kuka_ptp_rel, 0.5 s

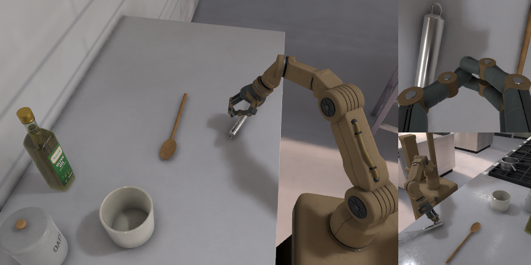R joints 55 43 68 16 66 -90, 398 -305 64, 53 5 -85, 85 0 53, 0, tips 0 -1 116, 10 2 118, -10 2 118. Torso joints 442. Camera 368 451 837, 12 -64 -76, -98 -18 0

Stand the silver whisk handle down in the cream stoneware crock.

PTP_REL {A1 -2.61, A2 -2.11, A3 1.17, A4 -0.92, A5 -1.66, A6 1.30}
GRIP(1.5)
SET_thumb({thumb_x 0.0, thumb_y -8.4, thumb_z 5.6})
SET_index({index_x 0.0, index_y 7.0, index_z 4.6})
SET_middle({middle_x 0.0, middle_y 6.4, middle_z 4.1})
